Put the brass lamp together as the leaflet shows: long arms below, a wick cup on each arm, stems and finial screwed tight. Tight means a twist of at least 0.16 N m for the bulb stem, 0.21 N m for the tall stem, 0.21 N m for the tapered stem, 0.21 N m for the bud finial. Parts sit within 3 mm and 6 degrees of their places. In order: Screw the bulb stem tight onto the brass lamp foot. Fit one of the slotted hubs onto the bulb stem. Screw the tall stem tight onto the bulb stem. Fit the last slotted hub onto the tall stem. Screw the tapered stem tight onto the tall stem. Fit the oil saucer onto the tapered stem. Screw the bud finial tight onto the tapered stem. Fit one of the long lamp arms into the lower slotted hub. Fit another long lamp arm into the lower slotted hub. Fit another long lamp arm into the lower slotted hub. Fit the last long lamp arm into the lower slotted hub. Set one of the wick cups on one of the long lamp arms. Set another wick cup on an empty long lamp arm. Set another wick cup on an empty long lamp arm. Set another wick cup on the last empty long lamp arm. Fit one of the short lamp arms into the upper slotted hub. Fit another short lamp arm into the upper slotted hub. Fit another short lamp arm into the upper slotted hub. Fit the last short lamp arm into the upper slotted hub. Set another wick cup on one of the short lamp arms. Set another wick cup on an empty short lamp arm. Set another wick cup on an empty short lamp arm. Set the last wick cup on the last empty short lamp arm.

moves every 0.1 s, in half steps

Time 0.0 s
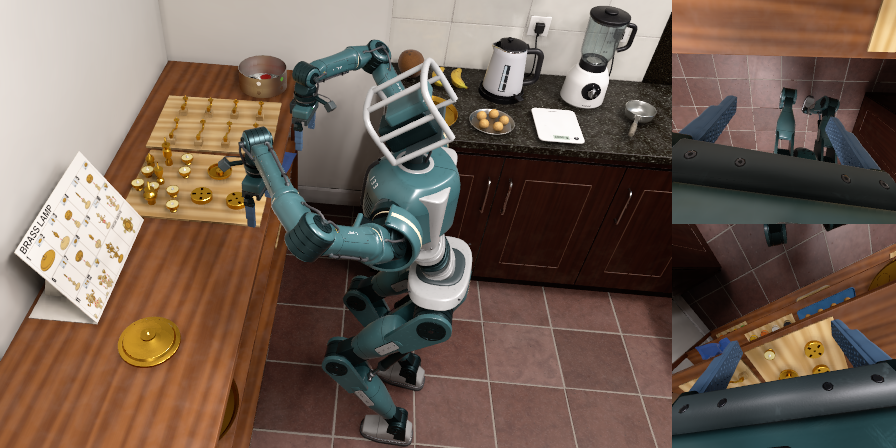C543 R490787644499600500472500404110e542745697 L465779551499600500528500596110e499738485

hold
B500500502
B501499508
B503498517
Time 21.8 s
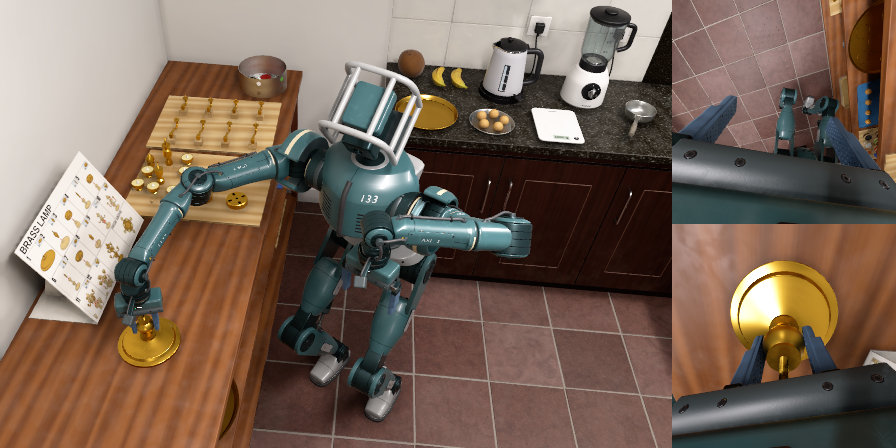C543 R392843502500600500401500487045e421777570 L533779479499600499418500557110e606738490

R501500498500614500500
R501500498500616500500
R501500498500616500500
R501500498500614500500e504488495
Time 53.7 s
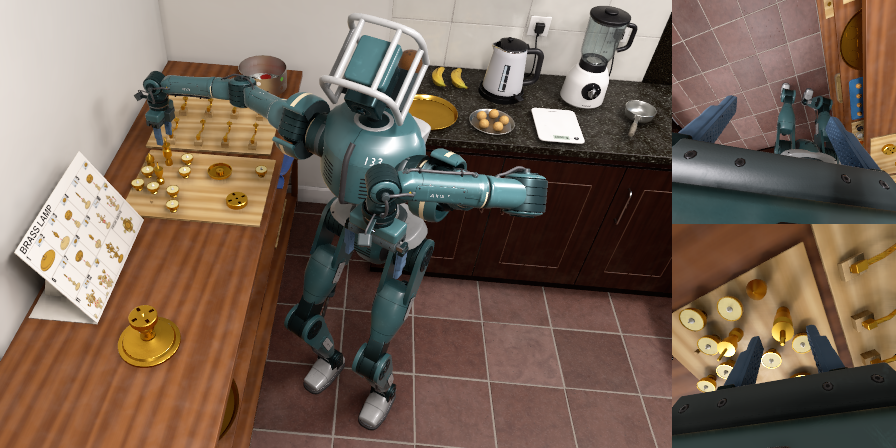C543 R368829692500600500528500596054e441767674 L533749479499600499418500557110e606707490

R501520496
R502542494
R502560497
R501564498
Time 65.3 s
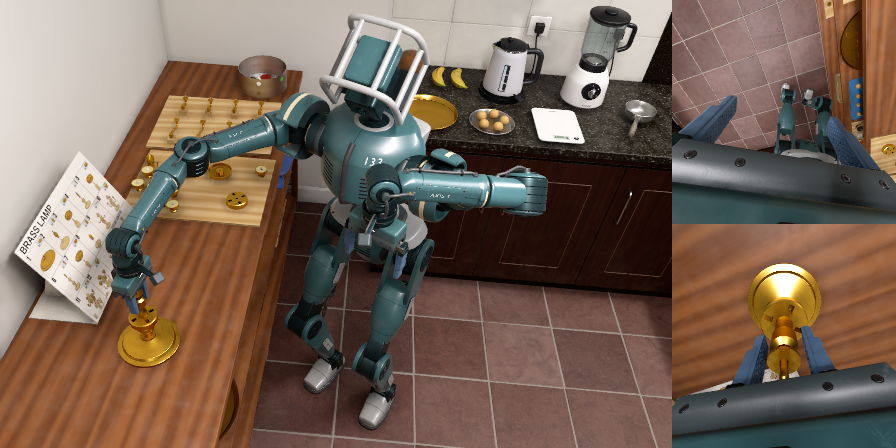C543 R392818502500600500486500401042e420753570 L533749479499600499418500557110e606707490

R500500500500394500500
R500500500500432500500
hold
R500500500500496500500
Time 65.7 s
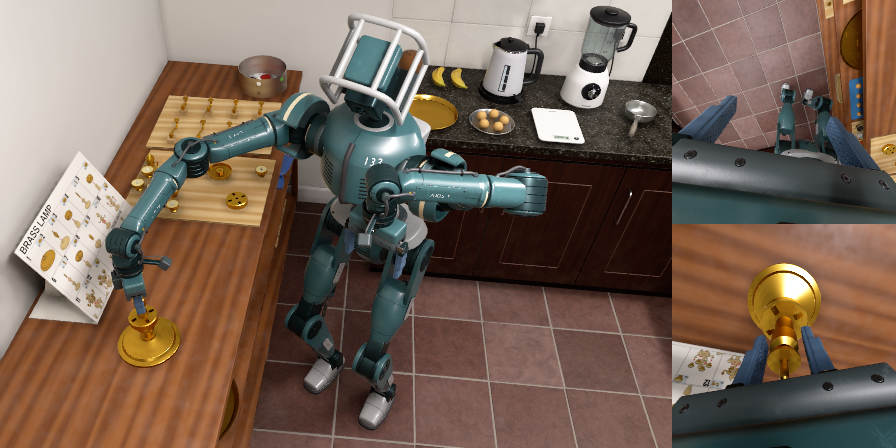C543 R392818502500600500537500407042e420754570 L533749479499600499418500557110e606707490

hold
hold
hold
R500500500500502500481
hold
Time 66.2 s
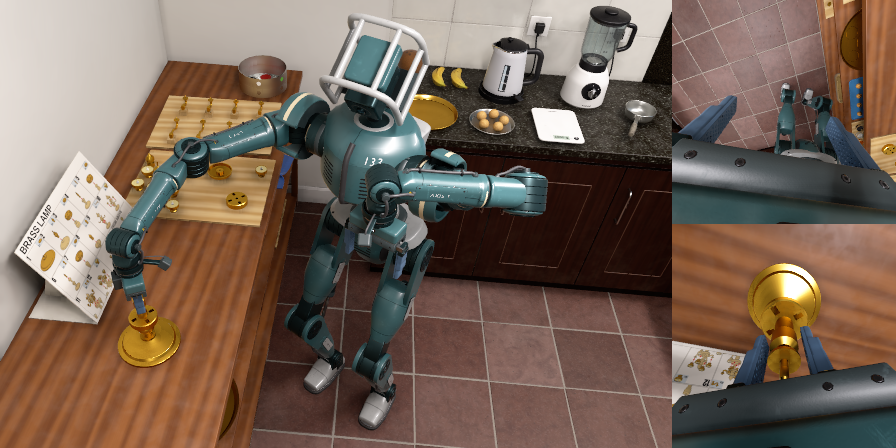C543 R392818502500600500536500407036e420754570 L533749479499600499418500557110e606707490

hold
hold
R502500501500506500500
R502500501500546500492
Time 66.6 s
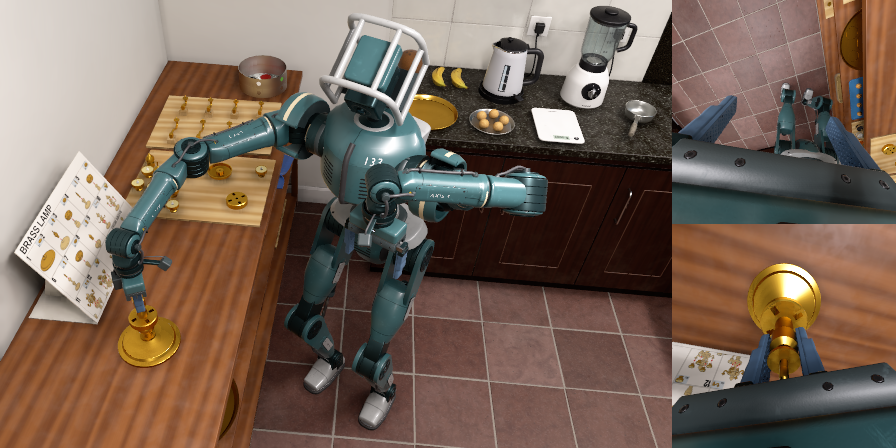C543 R392818501500600500535500406029e420754571 L533749479499600499418500557110e606707490

R500500500500590500500
R500500500500610500500e500492497
R500500500500614500500
R500500500500614500500
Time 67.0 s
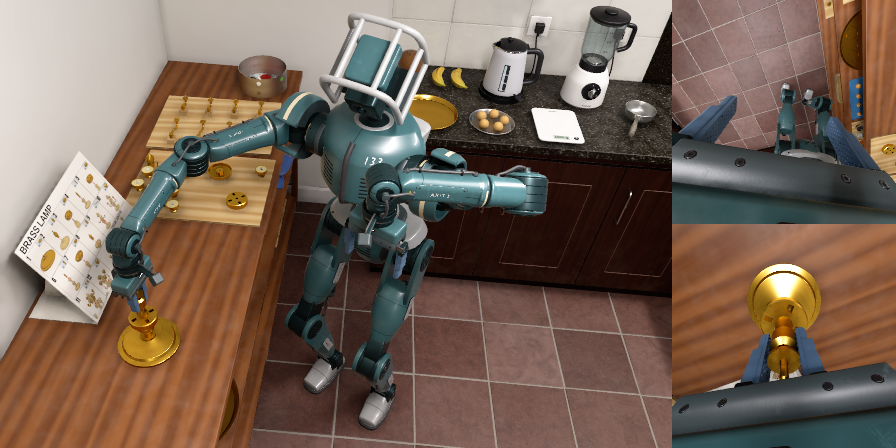C543 R392818501500600500462500407029e420753570 L533749479499600499418500557110e606707490

R500500500500614500500
R500500500500614500500
R500500500500614500500
R500500500500614500500
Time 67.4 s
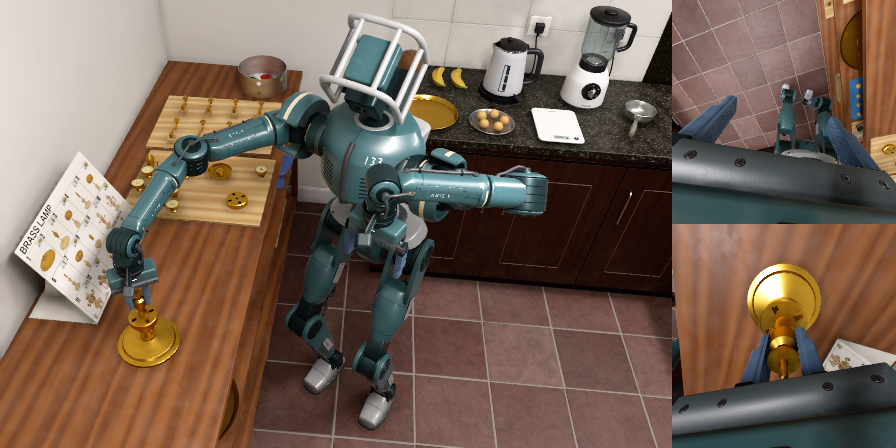C543 R392818502500600500406500466029e420752571 L533749479499600499418500557110e606707490

R500500500501614498500
R500500500501614498500
R500500500501614498500e502490497 Le499500502
R500500500501616498500
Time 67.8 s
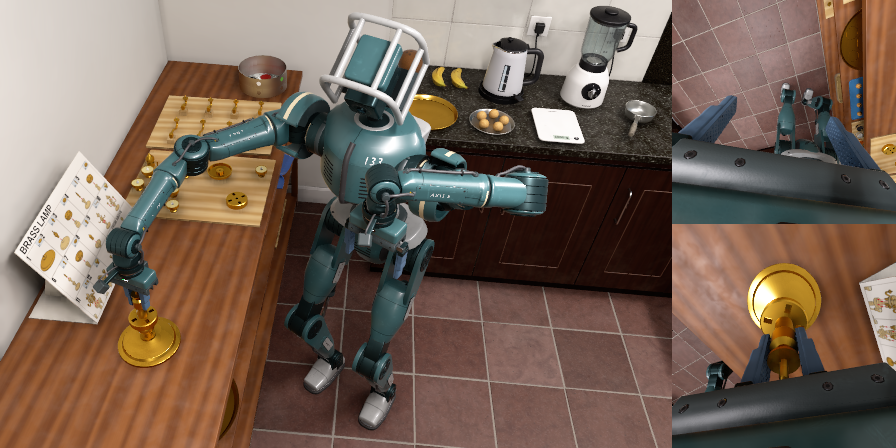C543 R392818501500600500412500548029e421751570 L533749479499600499418500557110e606707490

R500500500501616498500
R500500500500614500500
R500500500500614500500
R500500500500614500500
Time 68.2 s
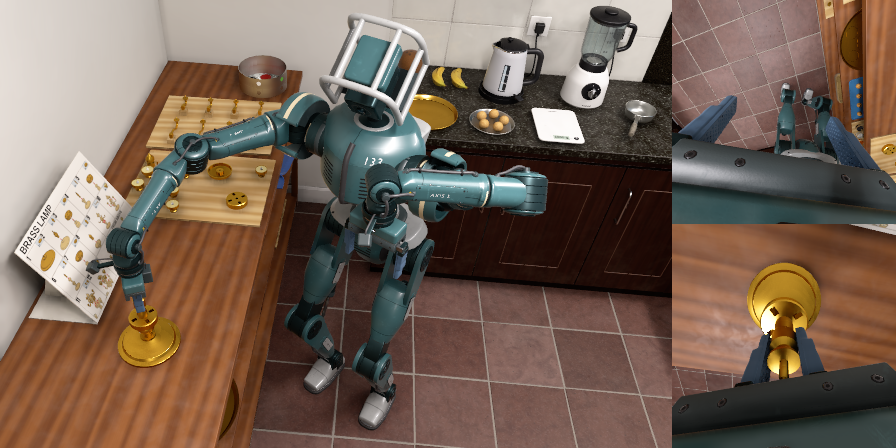C543 R392818501500600500479500598029e421750570 L533749479499600499418500557110e606707491

R500502500500612500500
R500502500501614498500
R500502500501616498500
R500502500501614498500
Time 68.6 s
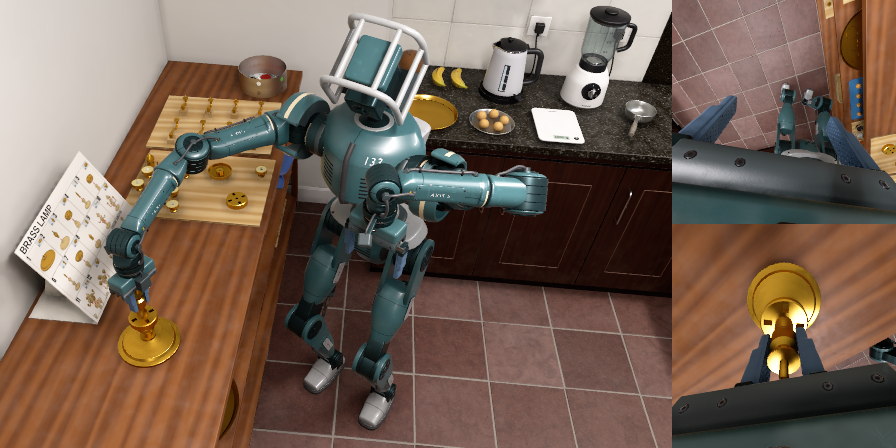C543 R392818501500600500559500581029e421750570 L533749479499600499418500557110e606707491

R502502501501614498500
R502502501501612498500
R502502501501606498500
R502502501501568498500
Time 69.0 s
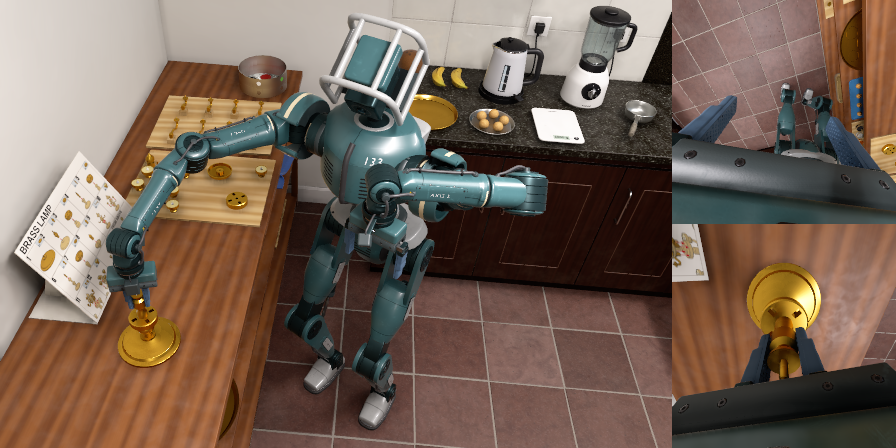C543 R392818501500600500599500512029e421749569 L533749479499600499418500557110e606707491

R502502501501524498512
R502502501501504498500
R500500500
hold
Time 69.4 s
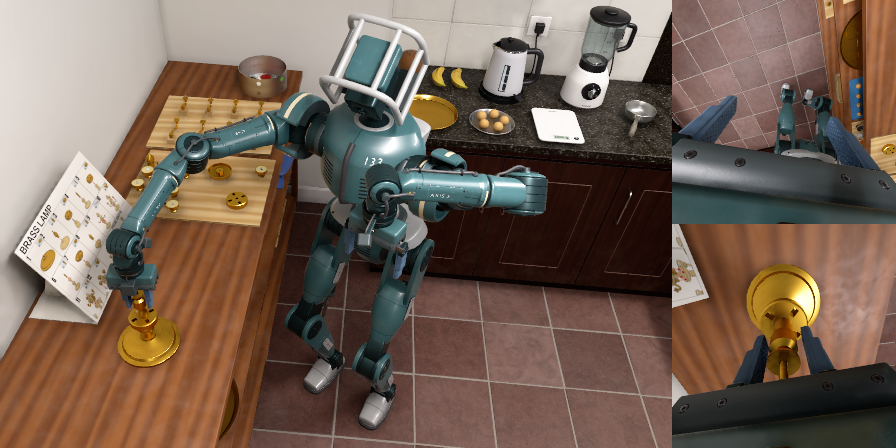C543 R392818501500600500600500500041e421749569 L533749479499600499418500557110e606707491

R500498500500492500500
R500500500500452500500
R500500500500410500500
R500500500498390499500e500498500
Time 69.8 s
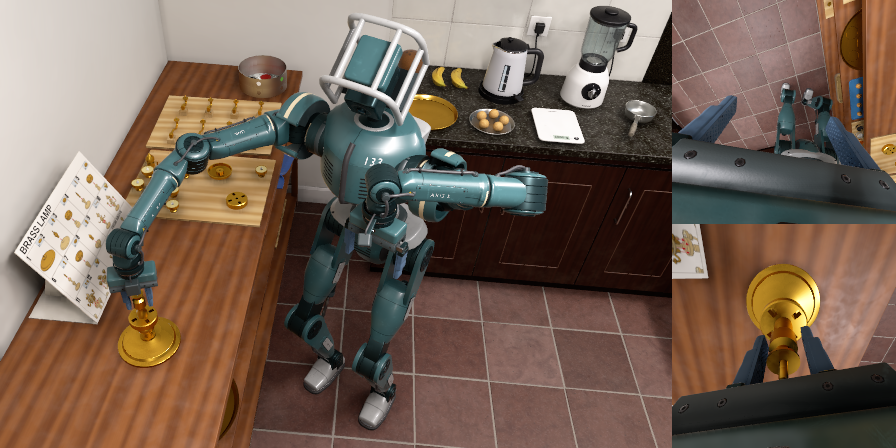C543 R392818501500600501594500534041e421750569 L533749479499600499418500557110e606707491

R500500500498386499500
R500500500499386502500
R500500500499388502500
R500500500498386499500
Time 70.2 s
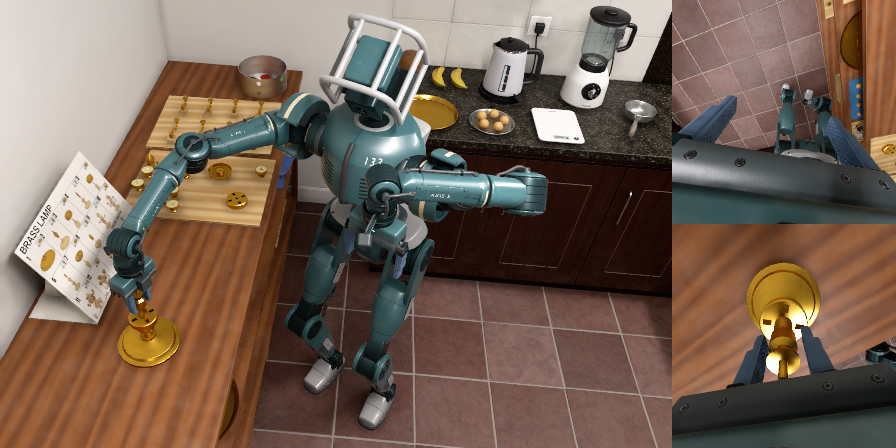C543 R392818501500600500537500593041e421750570 L533749479499600499418500557110e606707491

R499500502500386500500
R500500500500386500500
R500500500500386500500
R500500500500386500500
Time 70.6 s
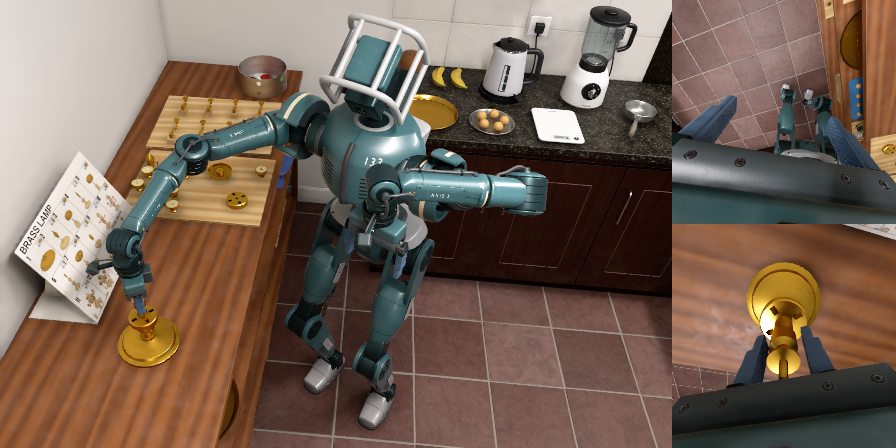C543 R392818502500600500455500589041e421751570 L533749479499600499418500557110e606707491

R500500500500386500500
R498500499498386499500
R498500499498388499500
R500500500499386502500
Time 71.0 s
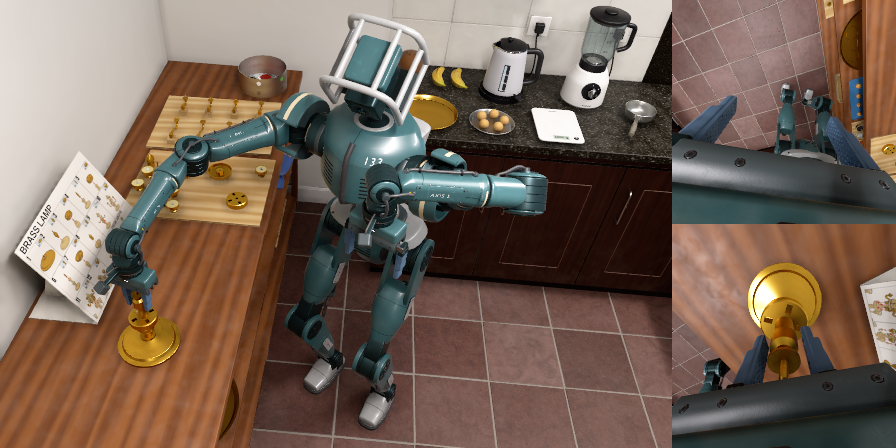C543 R392818501500600500403500525041e421752570 L533749479499600499418500557110e606707491

R500500500499386502500
R500500500500386500500
R500500500500388500500
R500500500500388500500e498498499
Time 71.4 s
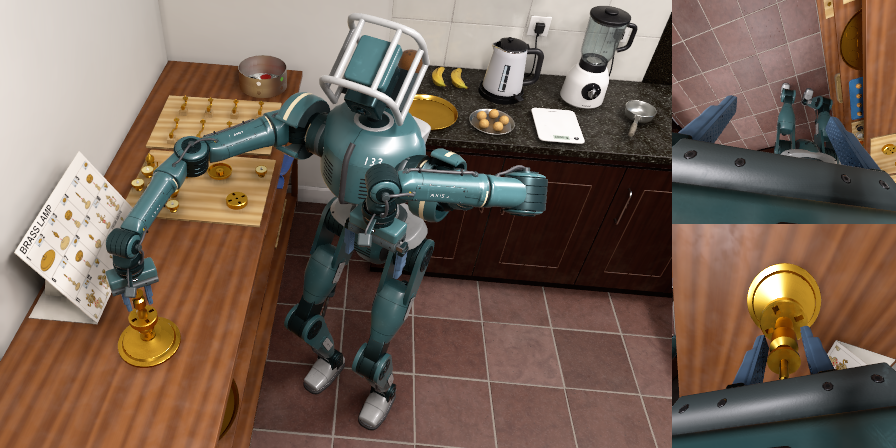C543 R392818501500600500417500444041e420753570 L533749479499600499418500557110e606707491

R500500500500386500500
R500500500500386500500
R500502500500386500500
R500500500500386500500
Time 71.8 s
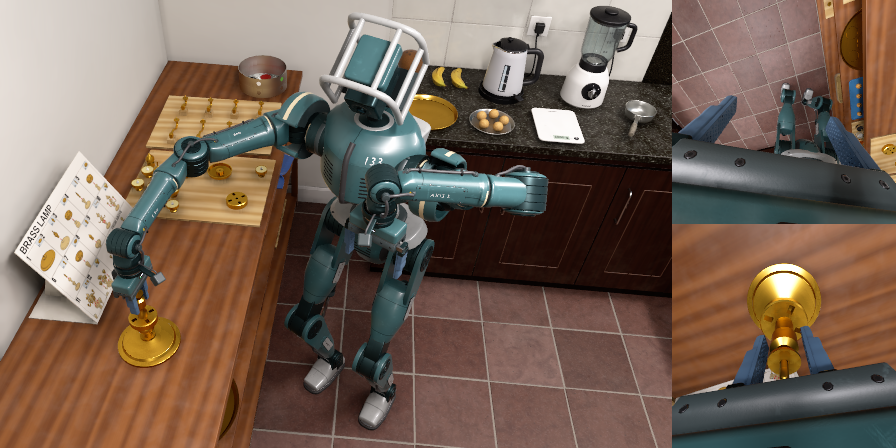C543 R392818501500600500487500401041e420753571 L533749479499600499418500557110e606707491

R500500500500394500500
R500500500500434500500
R500500500500476500500
hold
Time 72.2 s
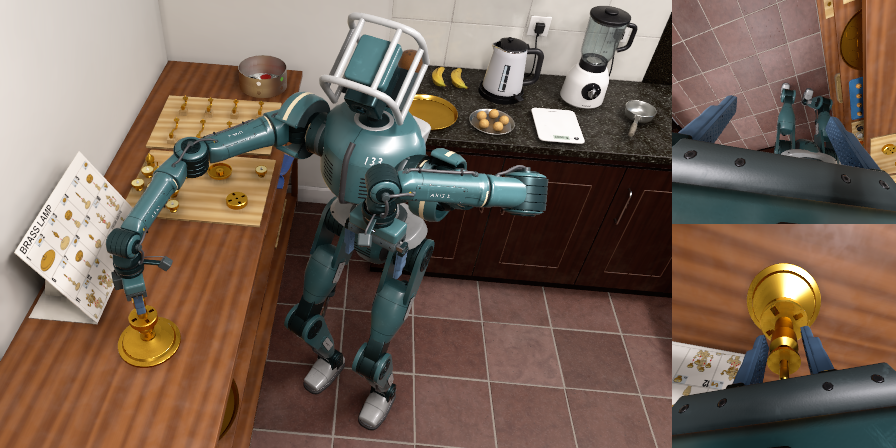C543 R392818502500600500537500407041e420754571 L533749479499600499418500557110e606707491

hold
R500500500500500500481
hold
hold
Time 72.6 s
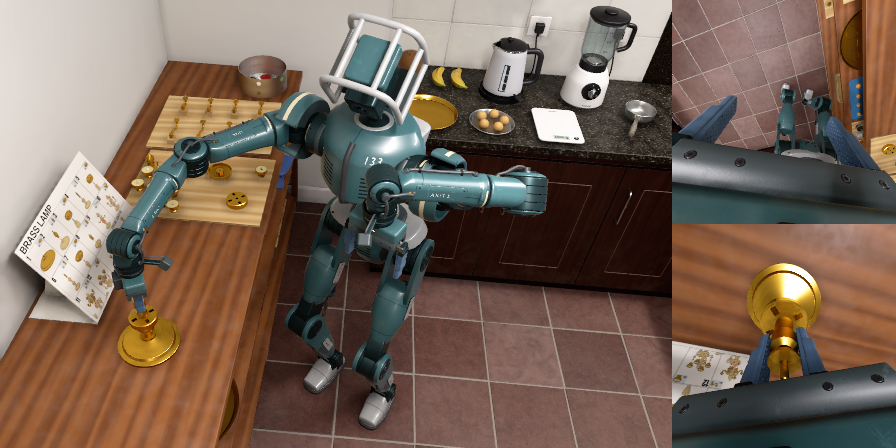C543 R392818501500600500537500407030e420754571 L533749479499600499418500557110e606707491

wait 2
R500500500500500500492
R500500500500526500500
R500500500500570500500
R500500500500602500500
